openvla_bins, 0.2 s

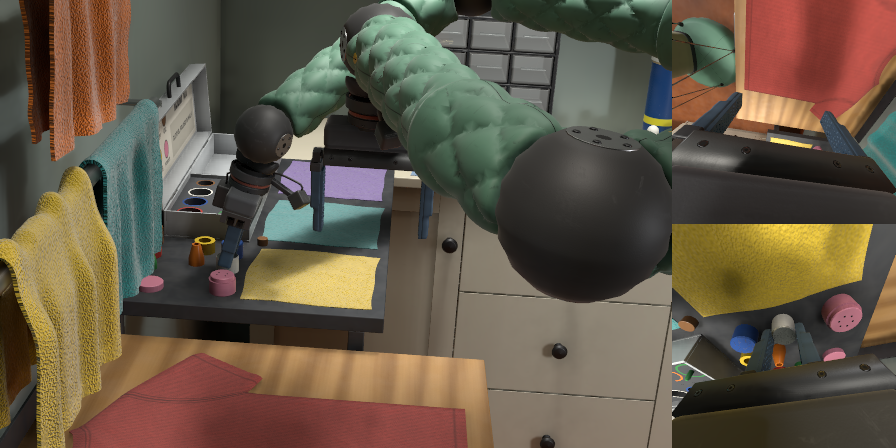R -170 48 1715, -29 88 37, -10 36 -93, 31. L 40 -1 1256, -4 93 37, -99 -7 8, 110. Base. Camera 708, 4 -93 -37

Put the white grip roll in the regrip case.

128 117 124 127 128 129 66 128 128 128 128 128 128 255 128 128 128
